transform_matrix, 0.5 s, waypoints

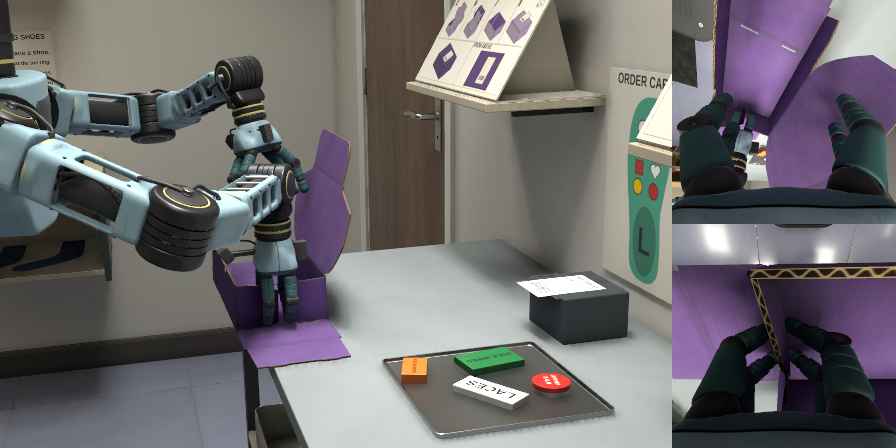R 472 -104 818, 1 0 -100, -1 100 0, 0, tips 18 -7 131, 19 7 130, -19 8 130, -19 -6 130. L 501 89 980, 18 -22 -96, 90 43 7, 108, tips 19 63 131, 19 -61 131, -19 -61 131, -19 62 131. Base. Camera 241 -1521 1326, 22 94 -24, 97 -24 -3
right matrix: -1.000 -0.010 0.010 0.472 -0.010 1.000 0.001 -0.104 -0.010 0.001 -1.000 0.818; gripper: 0.000; thumb: 0.018 -0.007 0.131; index: 0.019 0.007 0.130; middle: -0.019 0.008 0.130; ring: -0.019 -0.006 0.130
left matrix: -0.394 0.902 0.177 0.501 0.878 0.426 -0.217 0.089 -0.271 0.070 -0.960 0.980; gripper: 0.108; thumb: 0.019 0.063 0.131; index: 0.019 -0.061 0.131; middle: -0.019 -0.061 0.131; ring: -0.019 0.062 0.131
base: 0.000 0.000 0.000

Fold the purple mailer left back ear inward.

right matrix: -1.000 -0.008 0.002 0.470 -0.008 1.000 -0.001 -0.105 -0.002 -0.001 -1.000 0.807; thumb: 0.019 0.001 0.128; index: 0.019 -0.005 0.126; middle: -0.019 -0.002 0.126; ring: -0.019 0.004 0.126
left matrix: -0.837 0.545 0.051 0.485 0.544 0.838 -0.027 0.202 -0.057 0.005 -0.998 0.922; gripper: 0.112; index: 0.019 -0.065 0.131; middle: -0.019 -0.065 0.131; ring: -0.019 0.068 0.130
